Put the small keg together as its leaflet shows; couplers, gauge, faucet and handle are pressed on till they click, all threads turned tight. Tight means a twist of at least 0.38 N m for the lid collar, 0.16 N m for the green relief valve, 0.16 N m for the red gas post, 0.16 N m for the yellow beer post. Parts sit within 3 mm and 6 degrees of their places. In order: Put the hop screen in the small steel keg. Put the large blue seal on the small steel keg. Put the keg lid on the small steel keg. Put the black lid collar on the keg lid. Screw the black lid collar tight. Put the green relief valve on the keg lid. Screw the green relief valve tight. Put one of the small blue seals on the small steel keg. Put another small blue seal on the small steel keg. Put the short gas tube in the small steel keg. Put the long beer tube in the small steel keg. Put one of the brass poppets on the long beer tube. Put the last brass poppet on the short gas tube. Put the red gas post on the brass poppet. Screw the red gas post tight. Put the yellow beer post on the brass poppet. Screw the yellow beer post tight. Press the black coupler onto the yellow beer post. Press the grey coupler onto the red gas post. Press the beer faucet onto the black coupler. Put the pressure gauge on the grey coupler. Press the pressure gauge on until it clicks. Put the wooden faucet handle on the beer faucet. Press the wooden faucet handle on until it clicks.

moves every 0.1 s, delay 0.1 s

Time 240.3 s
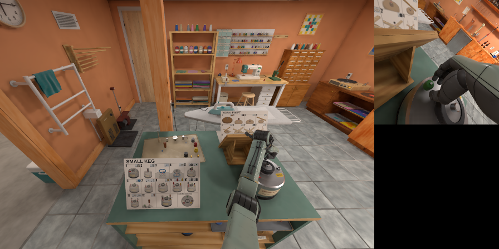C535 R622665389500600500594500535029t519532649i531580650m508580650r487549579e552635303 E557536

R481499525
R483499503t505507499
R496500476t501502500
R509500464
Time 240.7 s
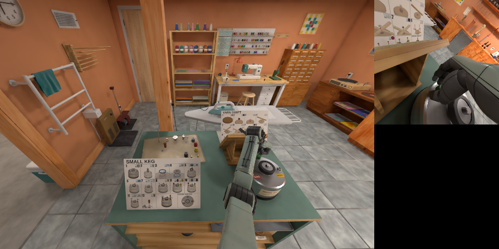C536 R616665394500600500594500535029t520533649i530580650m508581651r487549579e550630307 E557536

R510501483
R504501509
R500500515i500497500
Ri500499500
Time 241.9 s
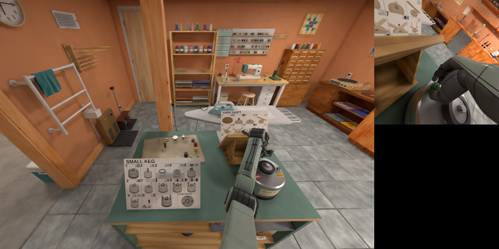C536 R619665391500600500594500535028t519533649i531579650m508580650r487549579e551633305 E557536

hold
hold
hold
hold
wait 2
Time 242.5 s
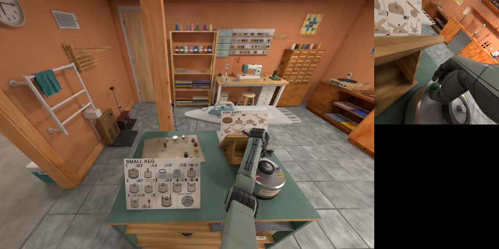C536 R619665391500600500594500535028t519532649i531579650m508580650r487549579e551633305 E557536

R500499499
hold
hold
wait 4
R508500492
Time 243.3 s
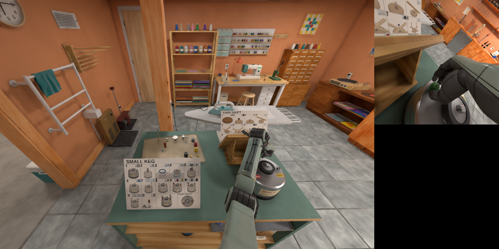C536 R619665391500600500594500535028t519532649i531579650m508580650r487549579e551633305 E557536

R513499488
R504499508
R491499529
R482500525t504504499
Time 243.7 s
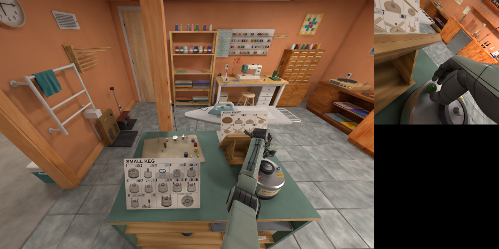C535 R621665392499600500594501535033t514527649i531579650m508580650r487549579e552632306 E557536

R482500506t505508499
R495501478t501502500
R511499462
R518500473
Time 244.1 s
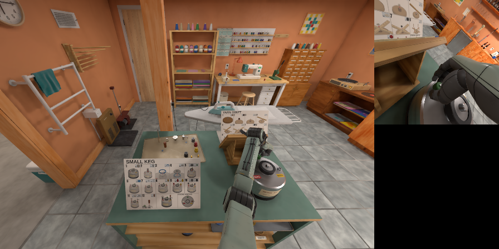C536 R617665389500600500594500535029t520533649i531580650m508582651r487549579e550633305 E557536

R517501498
R504501525
R489501537
R481499525
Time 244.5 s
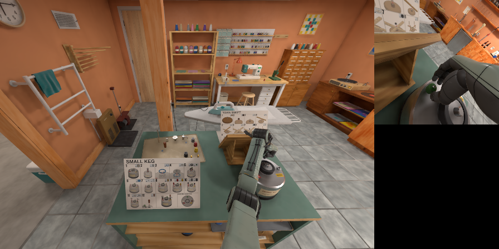C536 R621665392499600499594501535034t513527649i531580650m508580650r487549579e553632305 E557536

R483500503t506507499
R496501477t501502500
R511500463
R518500474t499499500
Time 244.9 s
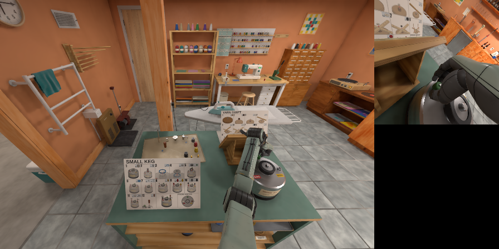C536 R617665389500600500594500535029t520533649i531580650m508582651r487549579e550633305 E557536

R517500498
R504500524
R489501537
R481499525t505503500
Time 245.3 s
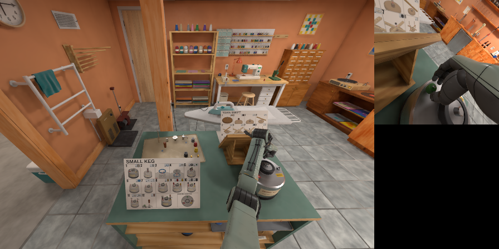C536 R621665392499600499594501535034t513527649i531580650m508580650r487549579e553632305 E557536

R483499503t506507499
R496501477t502502500
R511500463t500501500
R518501474t499500500m500496499
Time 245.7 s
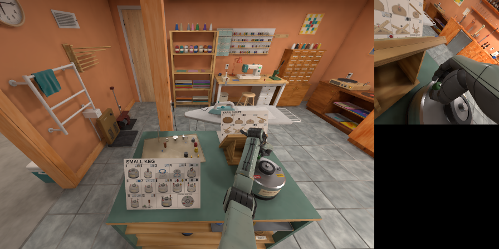C536 R617665390500600500594500535029t520533649i531580650m508582651r487549579e550633305 E557536

R517501498
R504500524
R489500536
R481499525t505503500
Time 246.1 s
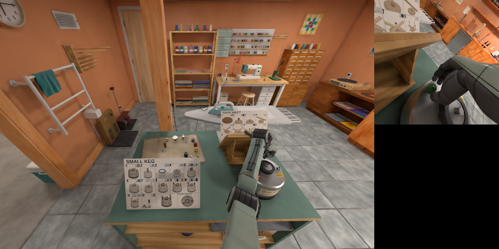C536 R621665392499600499594501535033t513527649i531580650m508579650r487549579e553632305 E557536

R483499504t506507499
R496500477t502502500
R511499462t500501500
R518501474t499499500
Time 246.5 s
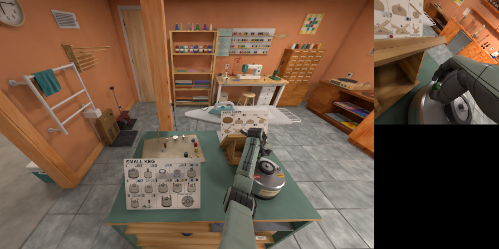C536 R617665389500600500594500535029t520533649i531580650m508582651r487549579e550633305 E557536

R516501499
R504500524
R490500536
R481499525t504503500
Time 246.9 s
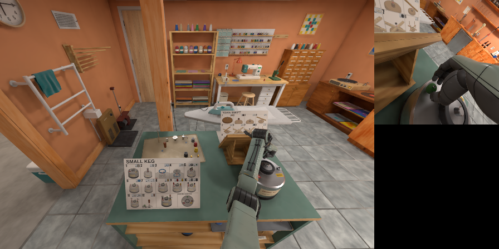C536 R621665392499600499594501535034t514527649i531580650m508579650r487549579e553632305 E557536

R483500504t506507500
R496501477t501502500
R511499462
R518501474
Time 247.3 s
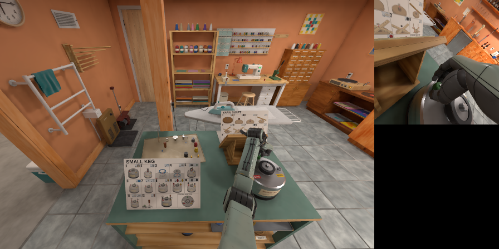C536 R617665390500600500594500535029t520533649i531580650m508582651r487549579e550633305 E557536

R516501499
R504500524
R491500534
R489499516t505503500
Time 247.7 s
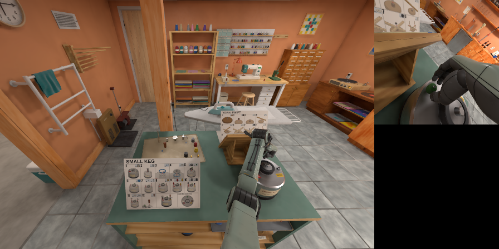C536 R621665392499600499594501535034t513527649i531580650m508579650r487549579e553632305 E557536

R495499492t506507499
R499501485t501502500
hold
hold
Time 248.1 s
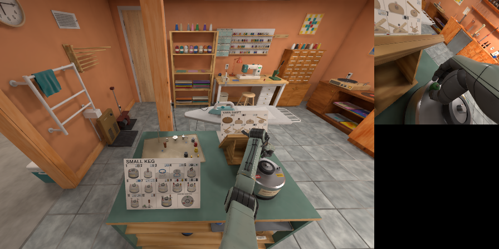C536 R619665391500600500594500535028t520533649i531580650m508579650r487549579e551633305 E557536

hold
hold
hold
hold
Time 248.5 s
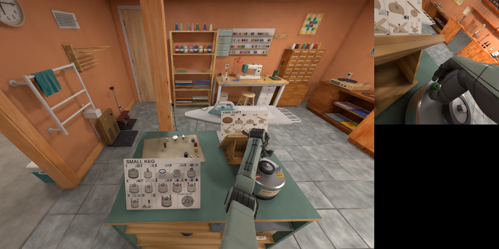C536 R619665391500600500594500535028t520533649i531580650m508579650r487549579e551633305 E557536

hold
hold
hold
hold
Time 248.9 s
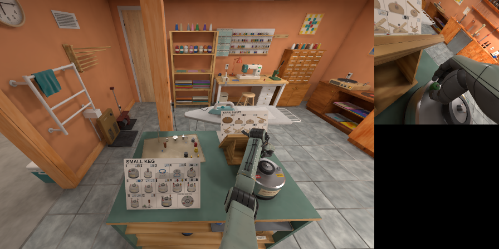C536 R619665391500600500594500535028t520533649i531580650m508579650r487549579e551633305 E557536

hold
hold
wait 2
R493500509
R488500513
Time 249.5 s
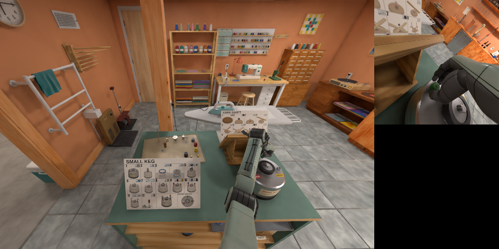C536 R619665391500600500594500535028t520533649i531580650m508579650r487549579e551633305 E557536

R497499491
R510500468m500499499
R517501475
R517500497
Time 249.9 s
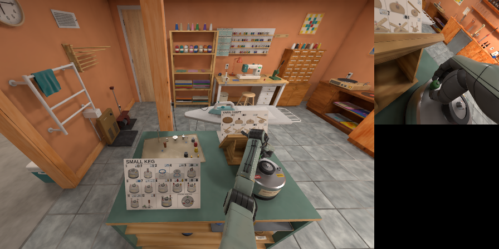C536 R618665387500600500594500535030t520533649i531582650m508580650r487549579e551636302 E557536

R505500523
R490501537
R481500526
R482499504t506508499
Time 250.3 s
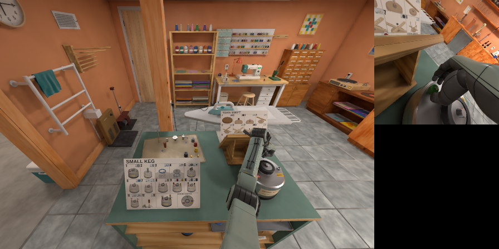C536 R620666394499600499594501535034t514526649i531580650m508580649r487549579e552629308 E557536

R496500476t502502499
R511499462t500500499
R518501474t499499500
R517501499
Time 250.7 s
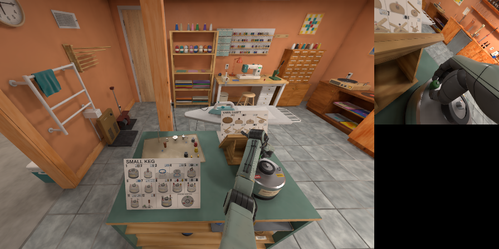C536 R618665388500600500594499535030t520533648i531583650m508581650r487549579e550636302 E557536

R504500524
R490500536
R481500525t505503500
R482500504t507508499
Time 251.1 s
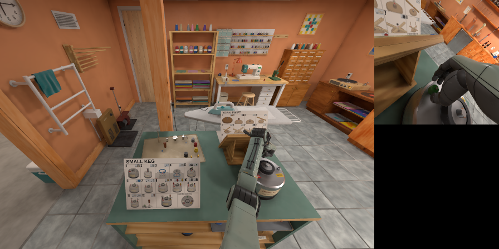C536 R620665394499600500594501535035t514526649i531580650m508580650r487549579e552629308 E557536

R496501477t502502500
R511499462
R518500474t499500500
R517501499t499500500
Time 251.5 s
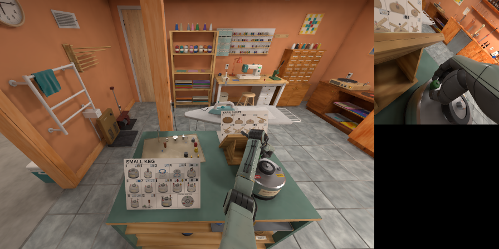C536 R618665388500600500594500535030t520533649i531583650m508581650r487549579e550636302 E557536

R504500524
R490500536
R481500525
R482500504t507508499
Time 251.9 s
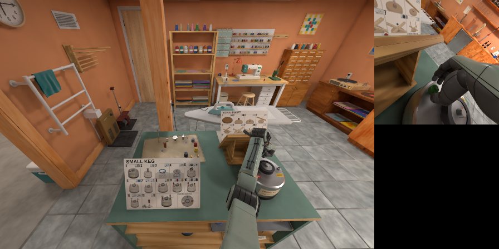C536 R620665394499600500594501535035t514526649i531580650m508580650r487549579e552630307 E557536

R496501477t502502500
R511499462
R518500474t499499500
R517501499
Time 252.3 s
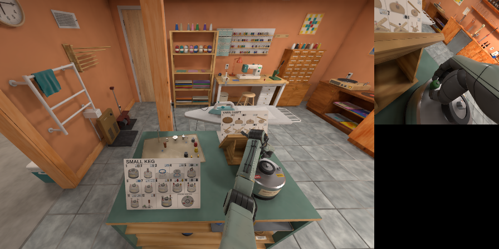C536 R618665387500600500594500535030t520533649i531583650m508581650r487549579e550636302 E557536

R504500525
R490500536
R481499525t505503500
R482499504t507508499
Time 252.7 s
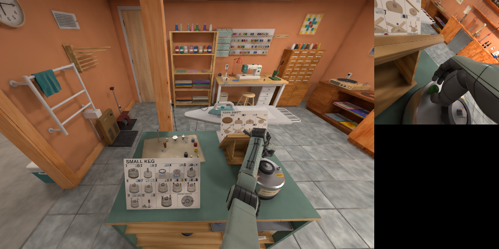C536 R620666394499600500594501535035t514526649i531580650m508580650r487549579e552630307 E557536

R496500477t501503500
R510500463t500501500
R510501482
R504501509
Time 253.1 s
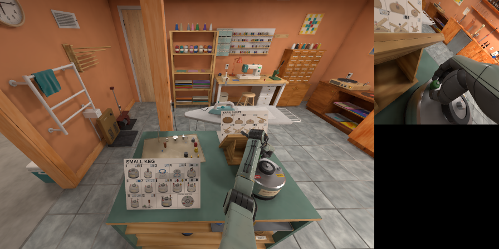C536 R618665388500600500594499535030t520533649i531583650m508581650r487549579e550636302 E557536

R500499516i500498500
hold
hold
R501499498
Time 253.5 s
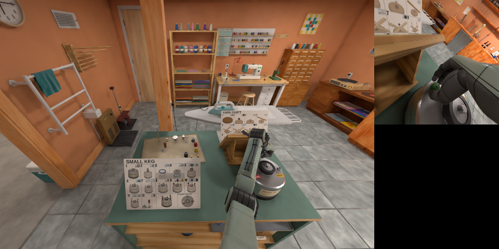C536 R619666391500600500594500535028t520533649i531579650m508580650r487549579e551633304 E557536

R500500499
Rt499500500
hold
R500501501
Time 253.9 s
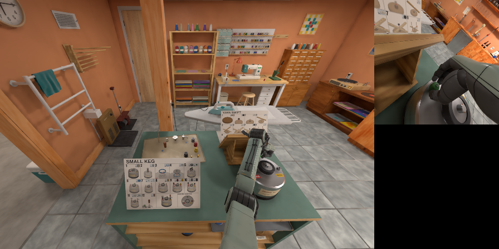C536 R619665391500600500594500535028t520533649i531579650m508580650r487549579e551633305 E557536

hold
hold
hold
hold
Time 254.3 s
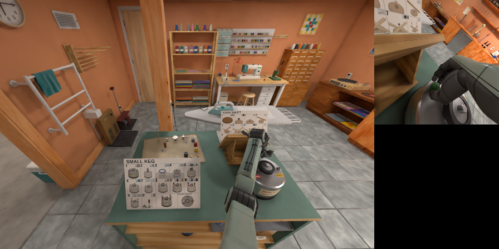C536 R619666391500600500594500535028t519533649i531579650m508580650r487549579e551633305 E557536

hold
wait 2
R500499499
R501499499
hold
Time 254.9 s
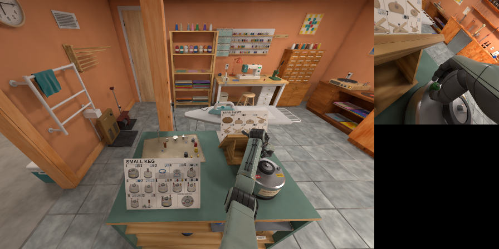C536 R619666391500600500594500535028t519533649i531579650m508580650r487549579e551633305 E557536

hold
hold
Rt501500500
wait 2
R499499500500485500500
R499499500500471500500
R500499499501473500500
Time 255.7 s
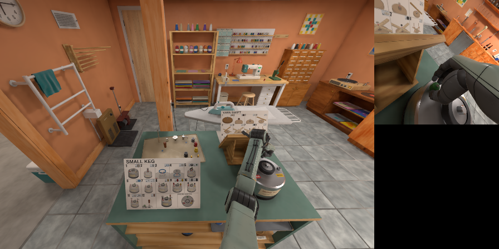C536 R619665391500600500590500543028t520532649i531579650m508580650r487549579e552634303 E557536

R501499499501481500500
R500500500500490500500
hold
hold
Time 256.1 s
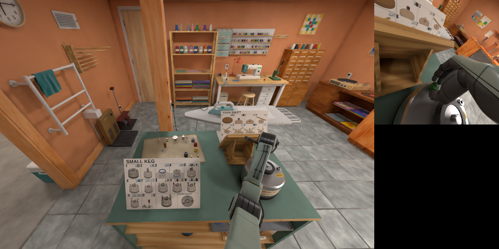C536 R619665391500600500573500568028t520532649i531579650m508580650r487549579e554636300 E557536

hold
Rt500502500i500498500m500499500
Rt500505500i500495500m500496500
Ri500495500m500496500
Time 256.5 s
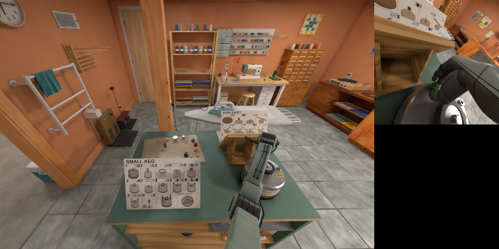C536 R619665391500600500573500568028t520533649i531579650m508580649r487549579e554636300 E557536

Rt499500500i500495500m500496500
Ri500495500m500496500
Ri500494500m500496501
Ri500499500m500495501
